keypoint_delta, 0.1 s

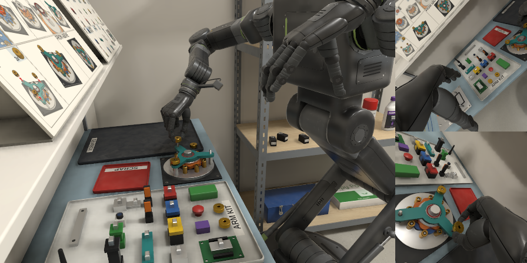R -80 373 874, -7 99 -8, -68 -10 -73, 11, tips 15 29 124, 16 65 125, 7 45 62, -10 42 56, -22 42 51. L 172 132 489, 1 100 0, 100 -1 -3, 96, tips 15 12 123, 21 -106 124, 4 -106 125, -13 -107 122, -28 -104 102. Base. Camera 1185, -2 38 93, 100 4 0

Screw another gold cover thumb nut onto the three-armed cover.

R500502499492500492507502509t501510498i501490498m500500500r500499501l500500500 L500500500 B500500500
